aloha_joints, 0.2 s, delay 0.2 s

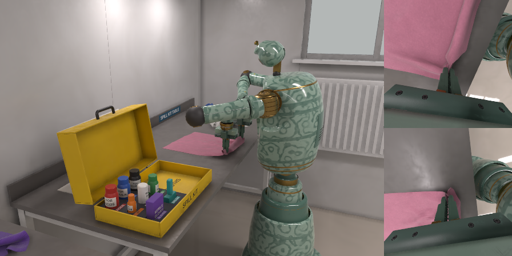R joints 106 35 -116 141 -130 86 -7, 296 -128 40, 1 1 -100, -100 1 -1, 4. L joints 92 38 -103 141 104 -102 46, 298 130 38, 1 1 -100, -100 -1 -1, 3. Torso joints 287. Base. Camera -253 1681 667, 41 -86 -30, -90 -43 -1
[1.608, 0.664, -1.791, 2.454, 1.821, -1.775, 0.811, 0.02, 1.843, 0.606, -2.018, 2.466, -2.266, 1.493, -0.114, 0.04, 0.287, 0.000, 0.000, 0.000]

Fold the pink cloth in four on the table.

[1.586, 0.664, -1.800, 2.444, 1.795, -1.771, 0.804, 0.01, 1.824, 0.601, -2.033, 2.454, -2.289, 1.484, -0.110, 0.03, 0.287, 0.000, 0.000, 0.000]
